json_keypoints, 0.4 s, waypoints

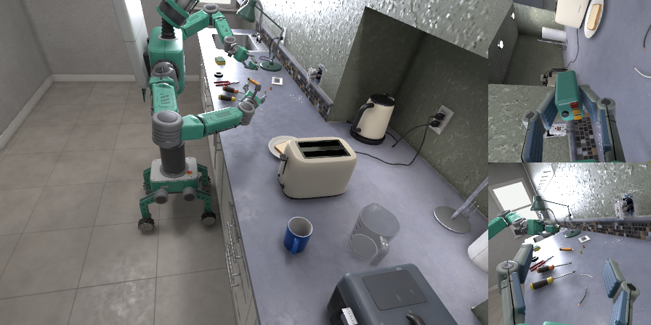R 432 -314 1136, 42 90 4, 78 -34 -53, 88. L 487 1 1134, 49 -84 -22, -42 -1 -91, 27. Base. Camera 107 -1469 1701, 20 74 -65, 98 -19 8
{"right": {"points": [381.5, -422.1, 1131.0, 390.7, -295.4, 1165.0, 474.2, -331.8, 1107.6]}, "left": {"points": [428.0, 102.4, 1160.7, 476.7, 0.8, 1113.1, 496.5, 1.2, 1155.7]}, "base": [0.0, 0.0, 0.000]}

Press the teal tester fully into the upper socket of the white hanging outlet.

{"right": {"points": [377.9, -425.7, 1099.8, 412.4, -315.5, 1162.6, 485.4, -350.4, 1091.5]}, "left": {"points": [444.0, 98.1, 1197.1, 513.1, 11.5, 1148.5, 533.5, 22.1, 1168.0]}, "base": [-0.2, 0.2, -0.001]}
